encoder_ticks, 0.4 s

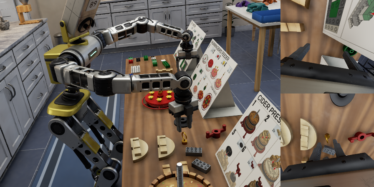R joints 91 33 -97 53 -86 86 -109, 588 -291 865, 0 0 -100, 78 63 0, 38. L joints 103 43 -123 59 -68 75 113, 553 380 850, -1 0 -100, 98 22 -1, 110. Torso joints 337. Base. Camera 688 -1250 1506, -24 86 -44, 97 22 -10
3085,2423,948,2647,1072,3024,804,38,3215,2537,645,2720,1269,2896,3335,110,337,0,0,2048

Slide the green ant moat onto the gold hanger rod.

3084,2423,949,2647,1072,3024,804,38,3158,2474,665,2580,1292,2903,3266,110,337,0,0,2048
